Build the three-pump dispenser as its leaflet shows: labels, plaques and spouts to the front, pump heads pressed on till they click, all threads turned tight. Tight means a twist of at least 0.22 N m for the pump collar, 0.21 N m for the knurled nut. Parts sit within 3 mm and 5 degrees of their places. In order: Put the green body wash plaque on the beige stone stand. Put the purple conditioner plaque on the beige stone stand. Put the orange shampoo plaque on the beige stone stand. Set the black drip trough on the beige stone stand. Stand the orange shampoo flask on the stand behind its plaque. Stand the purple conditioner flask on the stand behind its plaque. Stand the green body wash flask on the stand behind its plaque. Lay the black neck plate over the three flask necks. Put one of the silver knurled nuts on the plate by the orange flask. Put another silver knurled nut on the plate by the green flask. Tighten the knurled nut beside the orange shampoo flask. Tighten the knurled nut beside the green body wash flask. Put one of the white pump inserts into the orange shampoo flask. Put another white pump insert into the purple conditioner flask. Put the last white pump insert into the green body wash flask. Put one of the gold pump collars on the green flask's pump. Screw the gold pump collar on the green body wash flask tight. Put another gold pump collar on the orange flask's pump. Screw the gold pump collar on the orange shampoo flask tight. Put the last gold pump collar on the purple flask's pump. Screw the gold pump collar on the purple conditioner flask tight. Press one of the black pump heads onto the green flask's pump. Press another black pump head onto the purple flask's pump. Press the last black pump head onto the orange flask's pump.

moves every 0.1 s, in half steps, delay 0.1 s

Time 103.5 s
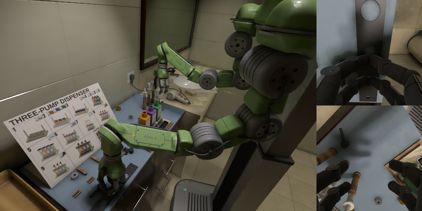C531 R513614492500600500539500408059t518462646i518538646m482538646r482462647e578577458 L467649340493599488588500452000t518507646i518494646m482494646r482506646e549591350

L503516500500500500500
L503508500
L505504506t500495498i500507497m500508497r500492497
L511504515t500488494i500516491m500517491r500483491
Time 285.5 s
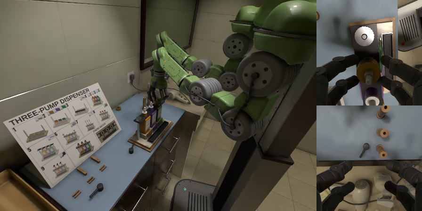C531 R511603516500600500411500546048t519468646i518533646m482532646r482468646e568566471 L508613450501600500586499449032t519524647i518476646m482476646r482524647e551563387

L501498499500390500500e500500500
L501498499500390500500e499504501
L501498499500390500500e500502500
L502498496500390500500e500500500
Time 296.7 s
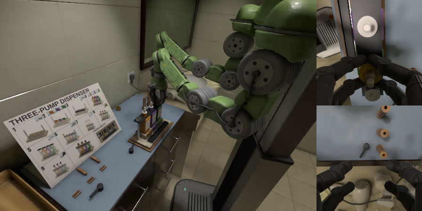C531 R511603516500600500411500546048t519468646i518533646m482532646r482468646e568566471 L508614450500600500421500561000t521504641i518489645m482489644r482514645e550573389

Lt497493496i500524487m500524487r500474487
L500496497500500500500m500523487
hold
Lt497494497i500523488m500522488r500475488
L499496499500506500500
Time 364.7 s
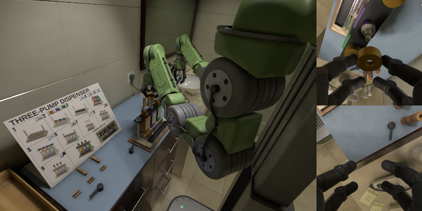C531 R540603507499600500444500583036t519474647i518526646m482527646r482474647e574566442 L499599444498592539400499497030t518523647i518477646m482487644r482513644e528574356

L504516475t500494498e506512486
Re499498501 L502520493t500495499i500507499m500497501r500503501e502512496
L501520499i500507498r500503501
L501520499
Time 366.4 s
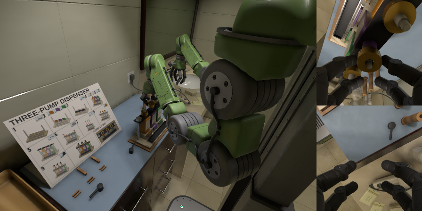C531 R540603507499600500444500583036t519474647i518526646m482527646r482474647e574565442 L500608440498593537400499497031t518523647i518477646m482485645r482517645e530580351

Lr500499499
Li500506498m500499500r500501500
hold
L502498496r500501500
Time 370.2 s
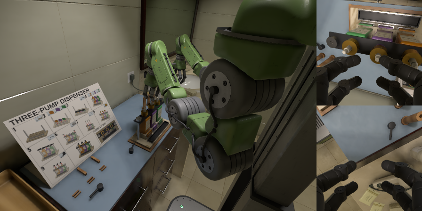C531 R540603507499600500444500583036t519474647i518526646m482527646r482474647e574565441 L500599438498597525460522411026t519522645i518479645m482481645r482520645e529568357

L500504494492422483500e498490510
L500504494492422485500
L502506493492420485500
L502504493494420487500
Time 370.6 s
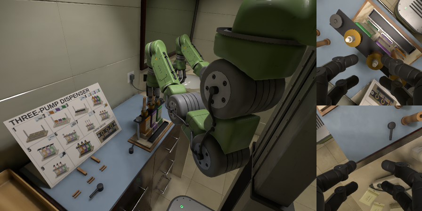C531 R540603507499600500444500583036t519474647i518526646m482527646r482474647e574565441 L500600437498599517526517405033t519525647i518475647m482476647r482525647e528565359

L502504493494420487500
L502504493493420490500
L500504494492420491500
L500506497492420491500
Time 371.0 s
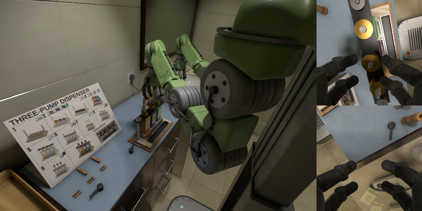C531 R540603507499600500444500583036t519474647i518526646m482527646r482474647e574565441 L500601436499599510577508437033t519525647i518475647m482476647r482525647e528560359

L500506500492420494500
L501506499493420495500
L503508497492420497500
L502512496493426498500
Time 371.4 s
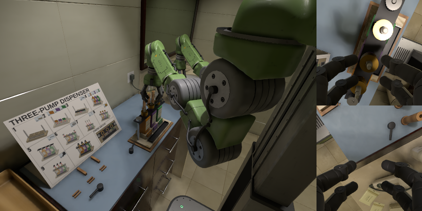C531 R540603507499600500444500583036t519474647i518526646m482527646r482474647e574565441 L500603436499600503600501491033t519525647i518475647m482475647r482525647e528554362

L500532497496452498500
L500548497499480499500
L502536496500496500500
L502512496
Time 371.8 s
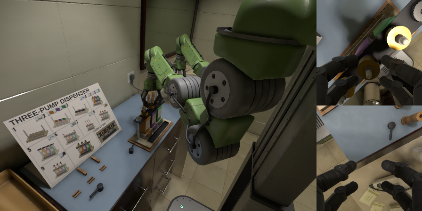C531 R540603507499600500444500583036t519474647i518526646m482527646r482474647e574565441 L500611436500600500598500521033t519525647i518475647m482475647r482525647e527554364

hold
hold
L500498497500502500500t500494500i500506500m500506500r500494500
L500498497500504500500i500511500m500511500r500489500
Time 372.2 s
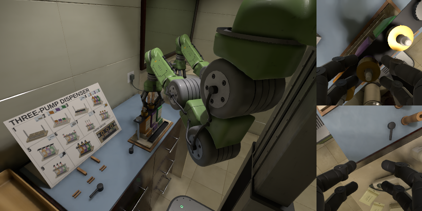C531 R540603507499600500444500583036t519474647i518526646m482527646r482474647e574565441 L500611436500600500598500521033t519524647i518475647m482476647r482525647e527555363

Re499498501 L500498497500504500500t500494500i500505500m500505500r500493500e500512503
L501498499501512501500t500494500i500506500m500506500r500495500
L503500497500550500500t500495498i500507497m500507497r500494497
L502500496500590500500t500485493i500524489m500523489r500478489
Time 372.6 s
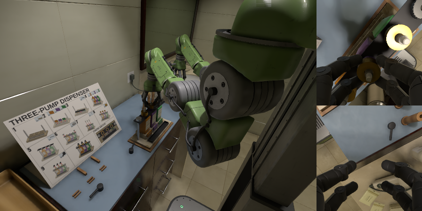C531 R540603507499600500444500583036t519474647i518526646m482527646r482474647e574565441 L500611436499600500599501511018t519516647i518482647m482484647r482516647e527557364

L500500497500608500500t500481490i500531484m500529484r500472485
L503498497500612500500t499478488i500534480m500532481r500469482
L503496497500614500500t499475486i500539475m500537476r500464477
L503496497501614499500
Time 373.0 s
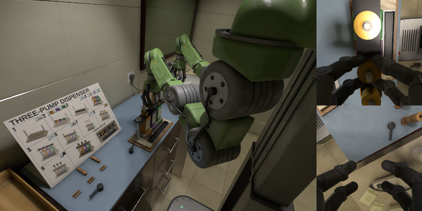C531 R540603507499600500444500583036t519474647i518526646m482527646r482474647e574565441 L500612436499600500584500445009t520512644i518486645m482488645r482512644e527560364

L503496497501612499500i500538475m500536476r500465477
L504496496500612500500t498480488i500536477m500534478r500467479
L504496496500614500500t498482489i500534479m500532480r500468481
L504496496499614499500t498483490i500533480m500531481r500470482
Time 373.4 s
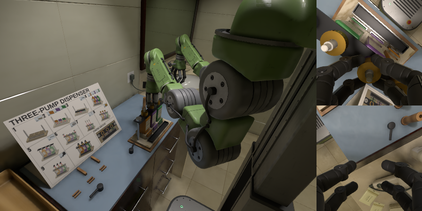C531 R540603507499600500444500583036t519474647i518526646m482527646r482474647e574565441 L500612436500600500504500400007t521509644i518486645m482488645r482512644e527564364

L504496496499614499500t498484491i500532481m500530482r500470483
L504496496499614499500i500532482r500471484
L504496496499612499500i500531482m500529483
L503496494500612500500
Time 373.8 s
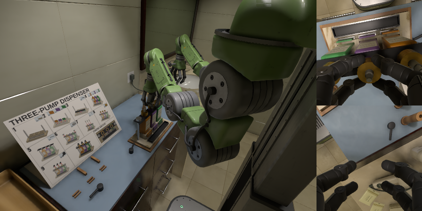C531 R540603507499600500444500583036t519474647i518526646m482527646r482474647e574565441 L500612436500600500427500431007t521510644i518486645m482489645r482512644e526568366

L503496494500614500500
L503496494499614499500e497498506
L503496494499614499500e497490506
L503496494500612500500t498485492i500530483m500528484r500472485e497494506
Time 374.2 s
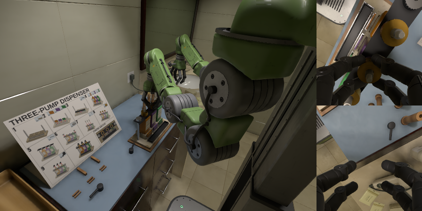C531 R540603507499600500444500583036t519474647i518526646m482527646r482474647e574565441 L500612436500600500400500509007t521510644i518487645m482489645r482512644e526570366

L503496494500612500500e497496506
L502496496499612501500e498496504
L502496496499614501500i500529484m500527484e498496504
L502496496500614500500e498496504
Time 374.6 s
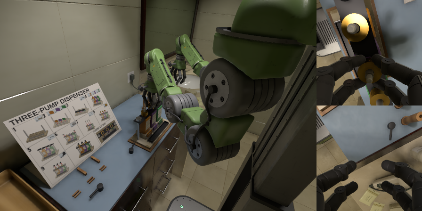C531 R540603507499600500444500583036t519474647i518526646m482527646r482474647e574564441 L500612436500600499440500580007t521510644i518487645m482489645r482512644e526570366

L502496496500612500500r500473485
L502496496500612500500i500528484m500526485
L502496496500614500500
L503496497500606500500
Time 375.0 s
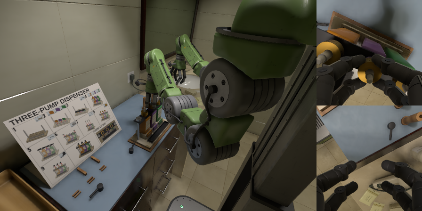C531 R540603507499600500444500583036t519474647i518526646m482527646r482474647e574565441 L500612436500600499520501598007t521510644i518487645m482489645r482512644e526572367

L503496497501566501500
L503496497501524501500
hold
hold
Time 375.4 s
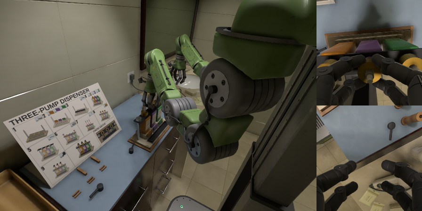C531 R540603507499600500444500583036t519474647i518526646m482527646r482474647e574564441 L500612436499600500558501582007t521510644i518487645m482489645r482512644e526575367

L503496497500496500500t498486492i500528485r500474486
L503496497500494500500t498492495i500520490m500518490r500482491
Lt498504500i500503498m500501498r500498499
L503496497501488501500t498512503i500491501m500489502r500510502
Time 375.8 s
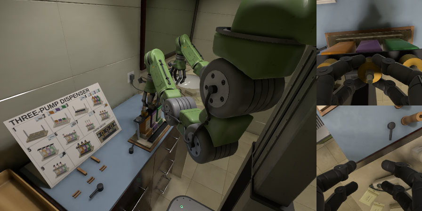C531 R540603507499600500444500583036t519474647i518526646m482527646r482474647e574565441 L500612436500600499556501583008t521511644i518487645m482489645r482512644e526574367

L503496497501450501500t499513503i500489501m500487502r500512502
L503496497500410500500t498512502i500489501m500487502r500513502
L502498496500392500500t499505501i500494501m500493501r500507501
L499500496500390500500t499500500i500498500m500498500r500501500
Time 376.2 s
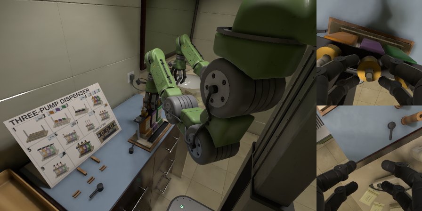C531 R541603507499600500444500583036t519474647i518526646m482527646r482474647e574565441 L500612436499600499524501597031t519524647i518477646m482477647r482523646e526572367

L499500499500390500500t500498500i500501500m500501500
L500498497500390500500
L502498496500390500500
L502498496500390500500
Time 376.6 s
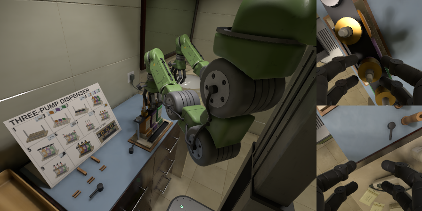C531 R540603507499600500444500583036t519474647i518526646m482527646r482474647e574565441 L500612436500600499437501577032t518524647i518476646m482476647r482525646e526567366

L500498497500390500500
L500498497500390500500
L500498497500390500500e500488500
L500500497500390500500e500498500
